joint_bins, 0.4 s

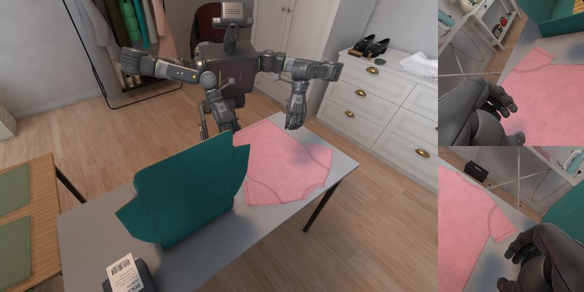R joints -40 134 61 125 79 -55 69, 464 -120 183, 2 6 -100, 96 28 4, 29, tips 15 25 124, 21 69 125, 4 69 125, -13 69 121, -27 71 109. L joints 98 56 -71 121 75 -75 43, 477 156 179, 1 -6 -100, -91 42 -3, 30, tips 15 -24 124, 21 -69 125, 4 -69 125, -13 -70 122, -27 -72 109. Torso joints 190. Base. Camera 1125 -310 782, -69 16 -71, 24 97 -1

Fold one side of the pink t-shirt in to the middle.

129 128 128 128 129 128 128 77 128 128 128 128 128 128 128 128 128 128 128 128 128 128 128 117 165 130 99 173 153 30 81 128 128 128 128 128 128 128 128 128 128 128 128 128 128 128 127 128 128 128
